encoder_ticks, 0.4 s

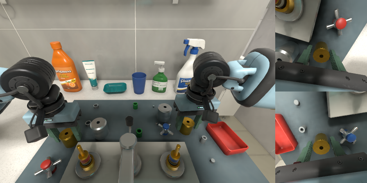R joints 131 41 -90 110 -80 93 -115, 474 -169 39, 0 0 -100, -8 100 1, 51. L joints 134 52 -92 122 -78 93 76, 427 216 41, 1 0 -100, -9 100 0, 51. Torso joints 352. Base. Camera 221 0 360, 82 0 -58, 0 -100 0
3541,2514,1026,3304,1136,3112,740,51,3578,2639,1004,3439,1155,3105,2910,51,352,0,0,2048

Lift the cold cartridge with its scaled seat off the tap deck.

3558,2508,1040,3287,1157,3133,740,51,3601,2634,1026,3424,1189,3133,2895,51,353,0,0,2048
